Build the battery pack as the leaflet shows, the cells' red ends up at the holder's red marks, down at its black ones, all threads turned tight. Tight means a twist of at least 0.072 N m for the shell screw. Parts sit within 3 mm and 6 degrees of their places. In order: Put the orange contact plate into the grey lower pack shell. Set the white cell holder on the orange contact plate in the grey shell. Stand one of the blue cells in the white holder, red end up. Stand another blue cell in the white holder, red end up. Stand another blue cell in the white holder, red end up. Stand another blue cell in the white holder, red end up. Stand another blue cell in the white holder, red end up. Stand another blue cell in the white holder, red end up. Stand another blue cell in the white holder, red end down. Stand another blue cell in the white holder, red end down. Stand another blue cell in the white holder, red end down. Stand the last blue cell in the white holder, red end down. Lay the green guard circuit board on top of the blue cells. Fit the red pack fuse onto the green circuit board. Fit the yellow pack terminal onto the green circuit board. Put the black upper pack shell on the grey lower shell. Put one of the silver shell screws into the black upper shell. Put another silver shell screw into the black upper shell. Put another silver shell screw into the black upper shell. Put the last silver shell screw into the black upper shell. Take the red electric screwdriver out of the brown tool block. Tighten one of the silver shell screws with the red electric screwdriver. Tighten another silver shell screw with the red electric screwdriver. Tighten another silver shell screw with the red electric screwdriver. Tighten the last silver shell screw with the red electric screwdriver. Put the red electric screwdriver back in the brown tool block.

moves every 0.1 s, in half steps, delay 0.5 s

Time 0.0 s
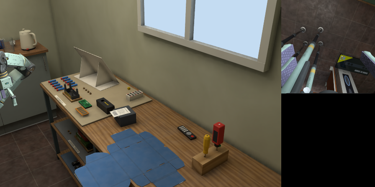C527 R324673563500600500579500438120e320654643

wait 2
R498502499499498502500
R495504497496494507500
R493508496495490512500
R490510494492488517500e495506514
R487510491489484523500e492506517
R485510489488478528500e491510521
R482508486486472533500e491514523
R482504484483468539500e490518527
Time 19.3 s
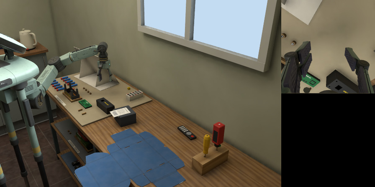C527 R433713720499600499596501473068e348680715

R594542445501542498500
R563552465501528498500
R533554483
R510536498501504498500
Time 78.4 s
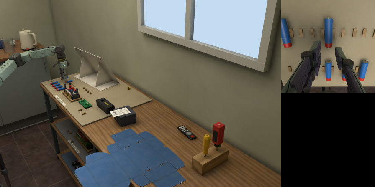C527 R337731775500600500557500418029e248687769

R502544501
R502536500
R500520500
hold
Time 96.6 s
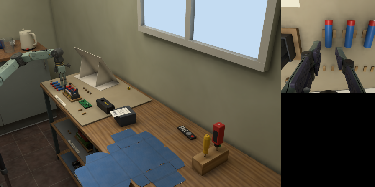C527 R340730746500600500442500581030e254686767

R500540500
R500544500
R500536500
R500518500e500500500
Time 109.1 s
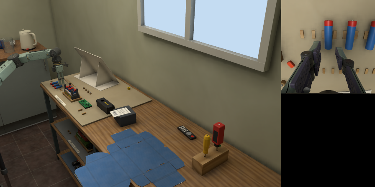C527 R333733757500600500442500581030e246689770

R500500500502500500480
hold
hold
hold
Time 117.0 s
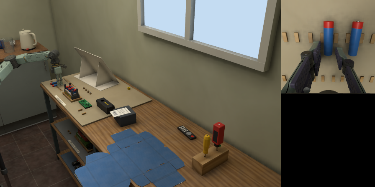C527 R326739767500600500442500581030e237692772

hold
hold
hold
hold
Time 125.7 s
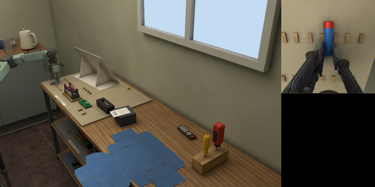C527 R319739777500600500442500581017e229693773

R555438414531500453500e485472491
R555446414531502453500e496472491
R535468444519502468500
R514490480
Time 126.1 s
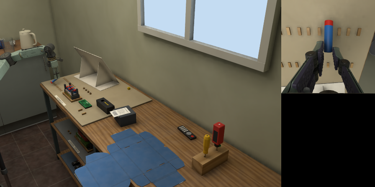C527 R321725773508600506442500581018e229686771

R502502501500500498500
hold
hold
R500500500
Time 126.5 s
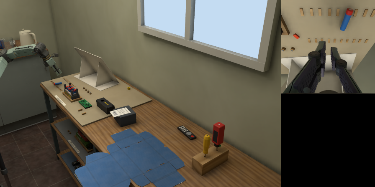C527 R332711756538588528442499581010e227678769

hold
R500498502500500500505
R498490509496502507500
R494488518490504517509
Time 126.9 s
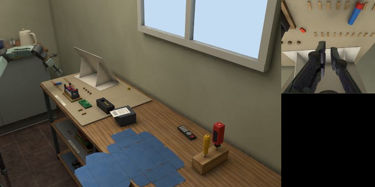C527 R334710754543585530442500582010e227678769

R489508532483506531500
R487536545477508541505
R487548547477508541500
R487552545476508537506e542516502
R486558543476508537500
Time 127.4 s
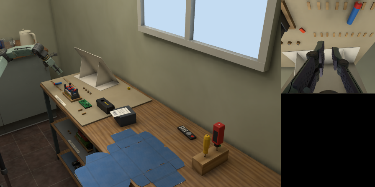C527 R334709755540587528443499582017e227678769

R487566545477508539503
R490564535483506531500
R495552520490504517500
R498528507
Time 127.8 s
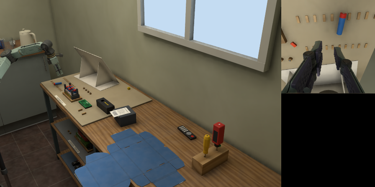C527 R331715763516598512448498585025e234680769

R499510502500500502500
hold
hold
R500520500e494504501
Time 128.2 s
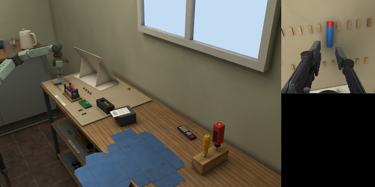C527 R329728771493600496453500588030e244686770

R500542500e493514504
R500546500e495522505
R500536500e497520505
R500520500e499508502
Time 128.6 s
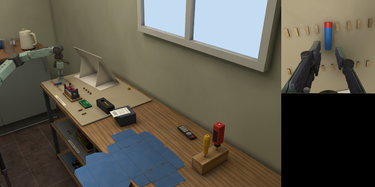C527 R328731772491599495453500588030e245688770

hold
hold
R500498498500500500480
hold
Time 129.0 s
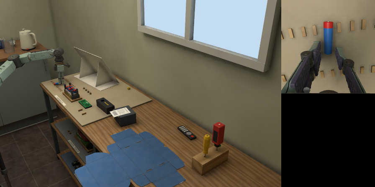C527 R328738772491599496453500588030e245690771

R500500500
hold
hold
hold
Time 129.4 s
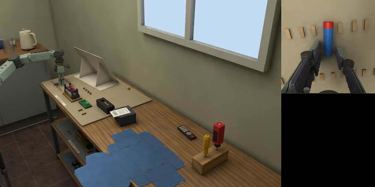C527 R328740772491599496453500588030e244691771

hold
hold
R500472500500500498500
R503444495501500496500
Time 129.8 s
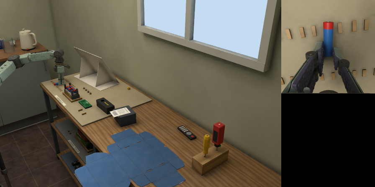C527 R328739772491599496453500588017e244691771

R513416476511500485500e488458493
R522408455518498473500e477448491
R532412438528496462500e467450492
R538426429530496455500e465458492
R536446431528496456500
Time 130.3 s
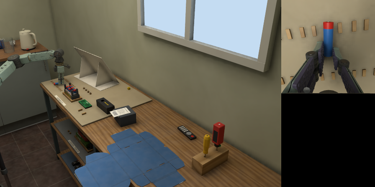C527 R328738772491600495453500588017e244691771

R533456436525498459500
R537462433526498456500e496500501
R544462421530496449500e515506500
R548466412535496442500e528496495
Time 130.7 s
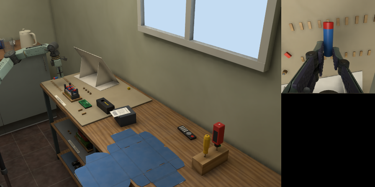C527 R333720764509599508451497587017e240681769

R547472410535498442500e551498489
R545482408533498444500e573508488
R544492413530498447500e587504478
R540498422527498452500
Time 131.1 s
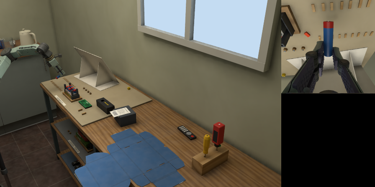C527 R340710750538588528448495585017e237677768

R536502429524500457500
R537508425526500454500
R538516420526500454500
R530524433521500462500
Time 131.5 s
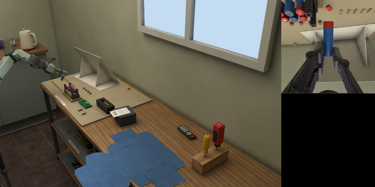C527 R350704731567557548444495583017e247677767

R519530460513500476500
R507520486506500490500
R501508498
R500500500
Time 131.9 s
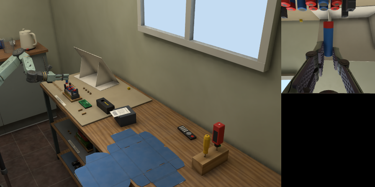C527 R358705716580522556442498582017e266675759

hold
R500502500
R500518500
R502536500
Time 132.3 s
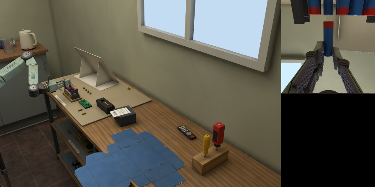C527 R363710706582500558442501582017e282678749

R502542500
R500536500
R500526500
R500520500
R500510500
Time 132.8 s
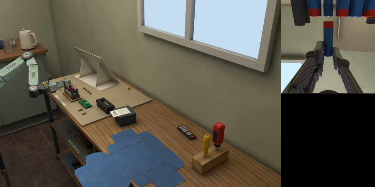C527 R363711706582500558442500582017e282679749

hold
hold
R500494500
R500482500
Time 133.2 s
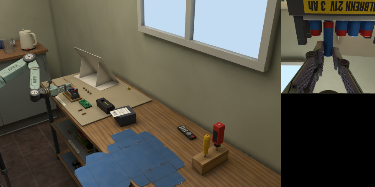C527 R363719706582500558442500582017e285683749

R500480500
hold
hold
hold
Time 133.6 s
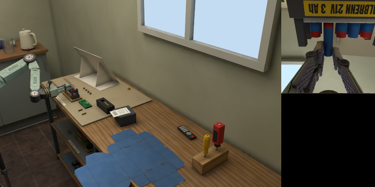C527 R363719706582499558442500582017e286684749

R500500502
R500502502
R500508502
R500514500
R500516500
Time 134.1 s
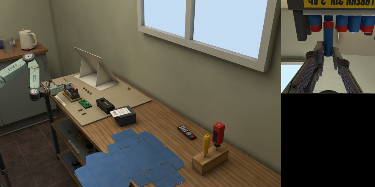C527 R363716706582500558442500582017e284682749

R500516498
R501510498
R502510500498502500500
hold
hold
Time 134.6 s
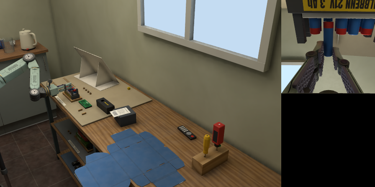C527 R363718706582500558442500582017e285683749

R502494500
R502484500
R500482500
hold
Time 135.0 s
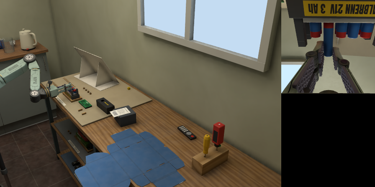C527 R363719706582499558442501582017e286684749

hold
hold
hold
R500500502
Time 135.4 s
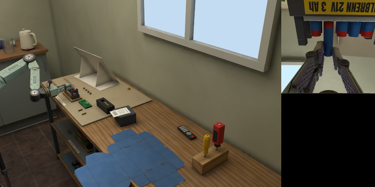C527 R363718706582500557443501582017e285683749

R500506502e503498495
R500514500
R500516498
R500516500
R500510500
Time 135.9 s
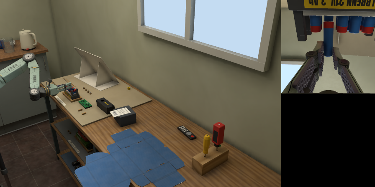C527 R363717706582500557443501582017e284683750

hold
hold
R502494501
R502484501
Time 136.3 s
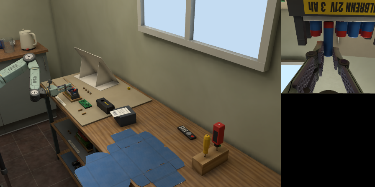C527 R363719706582500557443501582017e285683749

R500482500
hold
R500498500
hold
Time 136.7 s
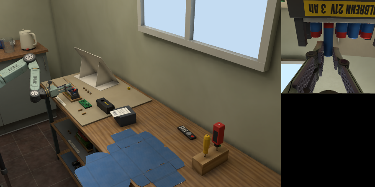C527 R363719706582498557443501582017e285684749

hold
R500500502
R502502501
R502508501
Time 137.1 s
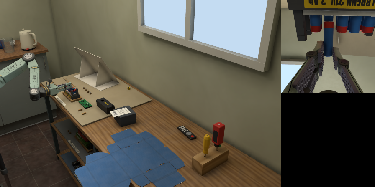C527 R363717706582500557443501582017e284682749

R500514500
R500516500
R500514500
R500510500
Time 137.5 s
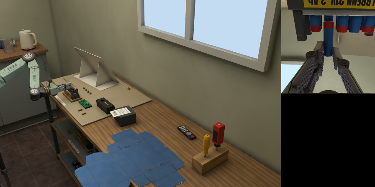C527 R363717706582500557443501582017e284682749

hold
hold
R502496500
R502484500
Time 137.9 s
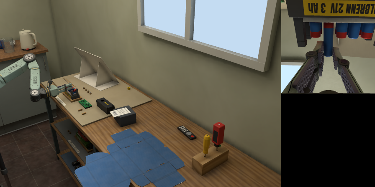C527 R363719706582499557443501582017e285683749

R500482500
R498488500
hold
hold
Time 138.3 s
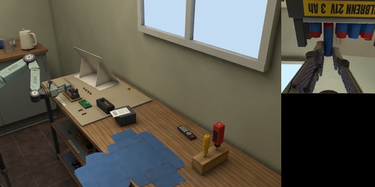C527 R363719706582498557443501582017e285684749

R498500499
R495502497
R497508497
R500514498
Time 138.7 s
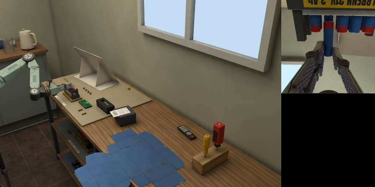C527 R363716706582500557443501582017e284682750

R500518500
R500516500
R500510500
hold
hold
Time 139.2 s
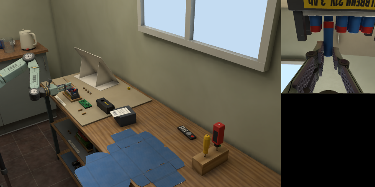C527 R363717706582500557443501582017e284683749

hold
R500502500
R500506500500498500510
R500506500500498500506
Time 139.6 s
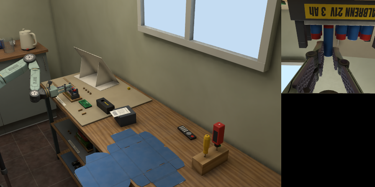C527 R363720706582500557443501582017e285684749

hold
hold
hold
hold
R504472499492500502503e488482503
